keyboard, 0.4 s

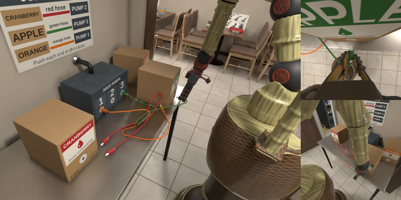R 262 618 923, -24 97 -3, 35 11 93, 19. Base. Camera 686, 5 58 81, 100 -9 0

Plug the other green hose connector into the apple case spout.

> a8 w2 x18
